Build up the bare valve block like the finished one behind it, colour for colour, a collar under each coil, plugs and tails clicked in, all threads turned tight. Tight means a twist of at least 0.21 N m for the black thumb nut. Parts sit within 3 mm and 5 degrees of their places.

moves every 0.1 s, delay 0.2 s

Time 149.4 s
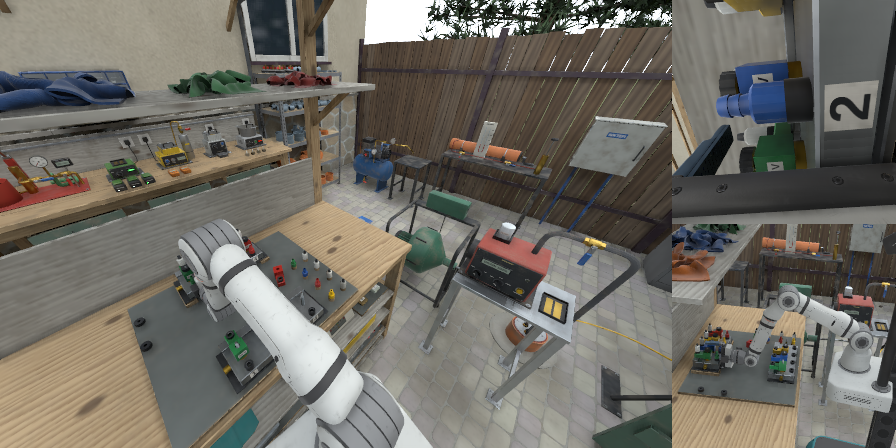C535 R366658399428500570500600499110e438574334

R497498496
R497498497
hold
hold
hold
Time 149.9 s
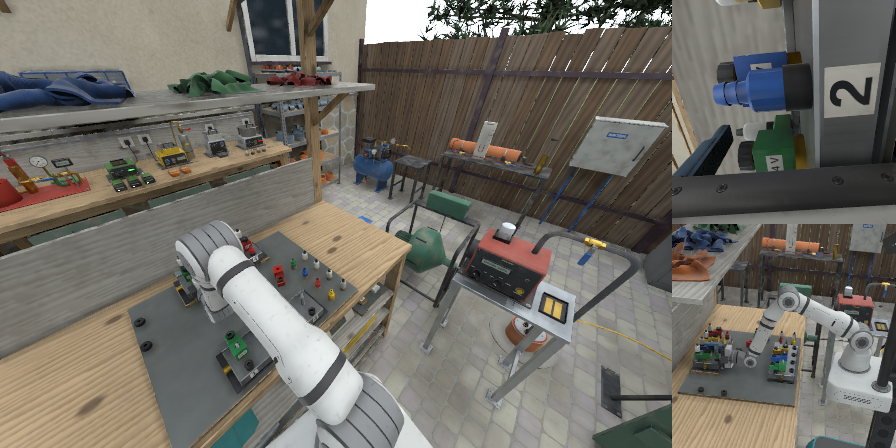C535 R365658398428500570500600500110e438574333

hold
hold
R500499499500500500500
hold
R500500499
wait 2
R500501500
hold
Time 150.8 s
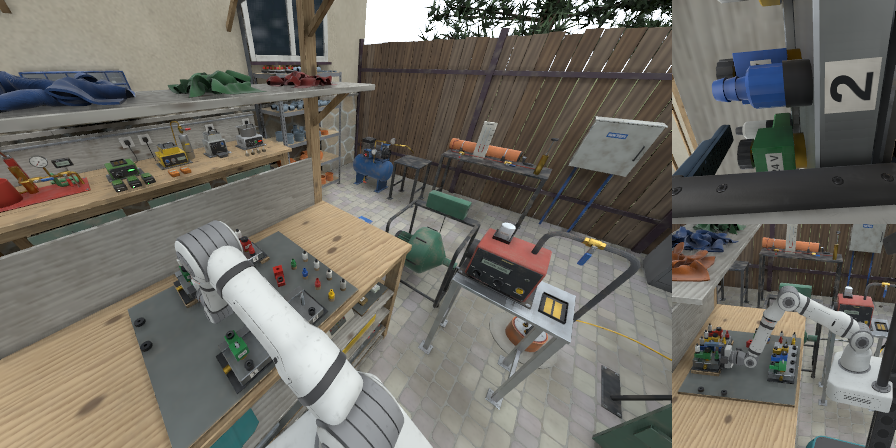C535 R364658398428500570500600500110e438574333

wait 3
R501501500
hold
hold
R501502500
hold
hold
